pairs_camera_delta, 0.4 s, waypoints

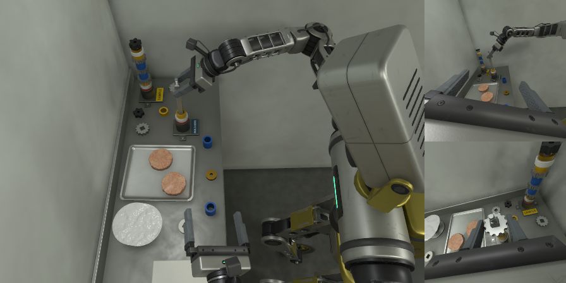R -106 -170 963, -77 36 53, -1 -84 55, 48. L 3 166 686, -14 -79 60, 91 14 40, 110. Base. Camera 930, 0 -55 -84

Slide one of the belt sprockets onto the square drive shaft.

R: position x=+1 y=+40 z=+61 rotation rx=+0.0 ry=-0.1 rz=+0.0 grip=-10 | L: position x=+0 y=+0 z=+0 | base forward=+0 left=+0 turn_left=+0.0
